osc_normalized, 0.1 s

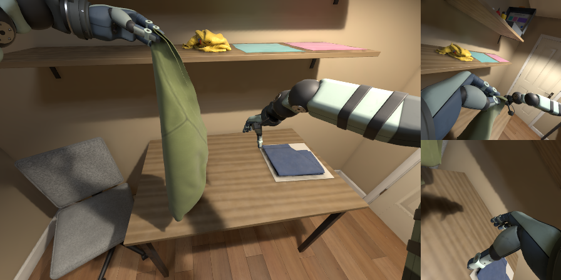R 591 -202 1161, 0 0 -100, 97 25 0, 81, tips 13 -11 103, 18 89 104, 3 90 105, -10 90 102. L 516 65 1485, -37 -86 -34, -92 40 -1, 0, tips 10 -32 105, 18 -41 105, 3 -42 106, -11 -39 102. Base. Head -5 38. Camera 142 -7 1514, 78 -7 -62, -8 -100 0

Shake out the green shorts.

[0.000, 0.000, 0.000, 0.000, 0.000, 0.000, -1.00, 0.000, 0.000, 0.000, 0.000, 0.000, 0.000, 0.000, 0.000, 0.000, 0.000, 0.000, 0.000, -0.024, -0.018, 0.002, 0.000, -0.001, -0.067, 1.00, 0.000, 0.000, 0.000, 0.000, 0.000, 0.000, 0.000, 0.000, 0.000, 0.000, 0.000, 0.000, 0.000, 0.000, 0.000, 0.000, 0.000]
